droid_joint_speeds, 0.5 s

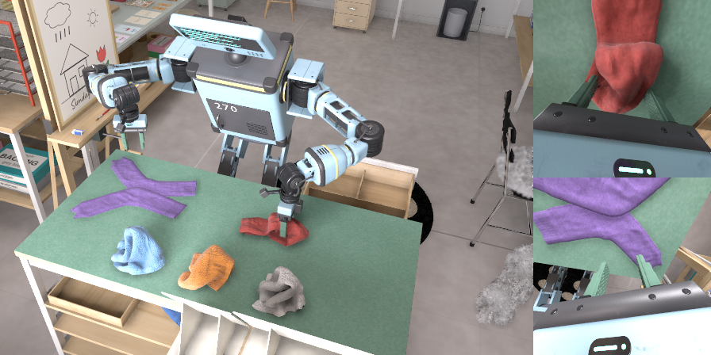R joints 105 63 -66 125 92 -103 36, 411 -292 951, -1 0 -100, 42 -91 0, 49. L joints 112 60 -94 106 84 -81 -44, 491 329 837, 1 0 -100, -100 0 -1, 80. Torso joints 387. Base. Camera 1681 620 2019, -74 -23 -63, -33 94 4

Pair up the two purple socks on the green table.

[0.00, 0.00, 0.00, 0.00, 0.00, 0.00, 0.00, 0.56, 0.05, 0.02, 0.04, 0.02, 0.04, -0.07, -0.01, 0.15, 0.000, 0.000, 0.000, 0.000]
